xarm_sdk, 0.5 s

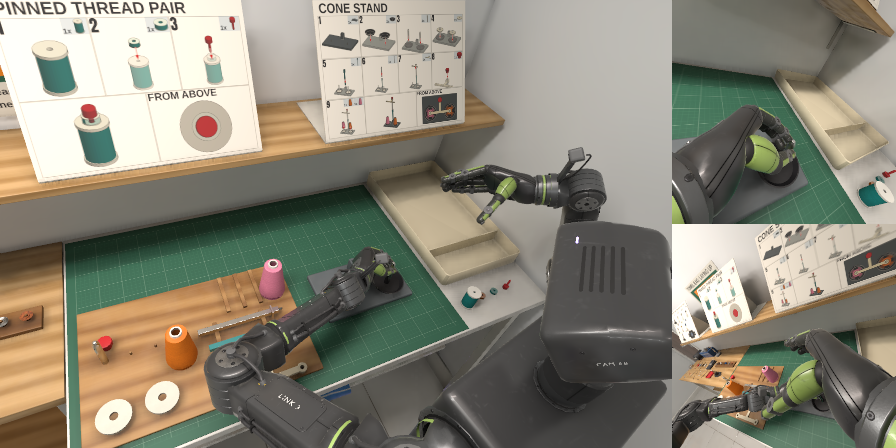R 357 -202 1183, 16 90 -42, 99 -17 0, 96, tips 15 -12 123, 21 106 124, 4 106 125, -13 107 122, -28 104 102. L 444 -167 887, -24 -81 -53, -96 28 0, 7, tips 16 -35 124, 23 -58 124, 5 -56 125, -10 -43 56, -22 -42 51. Base. Camera 43 415 1681, 53 -48 -70, -56 -81 14
right.set_servo_cartesian([357.1, -201.7, 1182.6, 179.7, -65.3, 80.4])
right.set_gripper_position(850)
right.move_thumb(15.0, -12.0, 123.1)
right.move_index(21.1, 105.7, 124.2)
right.move_middle(4.0, 106.2, 125.3)
right.move_ring(-12.5, 106.7, 121.6)
right.move_little(-28.1, 104.4, 102.2)
left.set_servo_cartesian([444.3, -167.2, 887.0, -179.5, -57.8, -106.8])
left.set_gripper_position(59)
left.move_thumb(16.5, -35.4, 124.0)
left.move_index(22.6, -57.9, 124.3)
left.move_middle(5.3, -56.3, 124.6)
left.move_ring(-10.1, -43.2, 55.7)
left.move_little(-22.0, -41.5, 51.1)
base.move(0.0, 0.0, 0.0)

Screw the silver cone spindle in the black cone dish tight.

right.set_servo_cartesian([357.1, -202.0, 1182.6, 179.6, -65.2, 80.5])
right.move_thumb(14.9, -11.9, 123.1)
right.move_index(21.1, 105.6, 124.3)
right.move_middle(3.9, 106.2, 125.3)
right.move_ring(-12.6, 106.7, 121.6)
right.move_little(-28.2, 104.3, 102.2)
left.set_servo_cartesian([444.3, -167.0, 886.1, -179.9, -57.7, -106.4])
left.set_gripper_position(0)
left.move_thumb(14.7, -56.2, 116.1)
left.move_index(21.7, -49.8, 121.3)
left.move_middle(5.5, -47.2, 121.0)
left.move_ring(-10.3, -43.5, 55.5)
left.move_little(-21.3, -40.7, 51.8)
base.move(-0.2, 0.2, 0.0)
